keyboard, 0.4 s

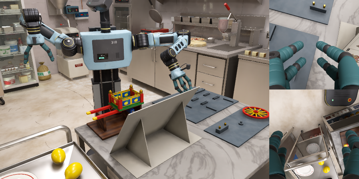R -508 280 1164, 0 100 0, 96 0 28, 112, tips 19 -66 131, 19 66 131, -19 66 131, -19 -66 131. L 274 476 1164, 42 83 -38, -61 -5 -79, 22, tips 19 11 131, 19 -27 131, -19 -24 131, -19 14 131. Base. Camera 645, -1 37 93, 100 2 0

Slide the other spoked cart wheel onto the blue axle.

L> d100 f21 w15 k14 q21 j6 x1
